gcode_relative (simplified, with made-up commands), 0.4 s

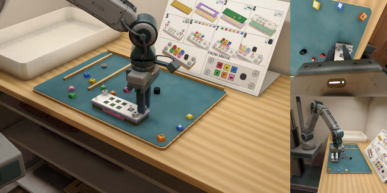R 468 -297 832, 0 0 -100, -92 -40 0, 24. Camera -167 -991 1428, 58 63 -52, 73 -68 0

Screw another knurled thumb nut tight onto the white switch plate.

G91 G1 X-0.3 Y-0.6 Z-0.1 A-0.3 B0.1 C-50.7 S14.0
